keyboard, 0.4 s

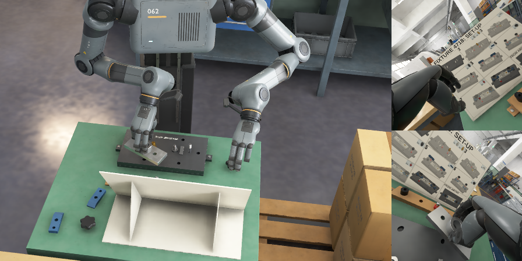R -105 1238 1304, -2 100 -6, -33 -6 -94, 33, tips 17 22 123, 26 71 125, 6 72 125, -14 42 56. L 182 1178 1172, -8 94 -33, 22 34 91, 32, tips 17 -23 124, 26 -71 125, 6 -71 125, -13 -40 67. Base. Camera 1350, 3 67 74, 100 -5 0

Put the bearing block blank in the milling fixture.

R> d42 f8 w50 k2 q15 x15
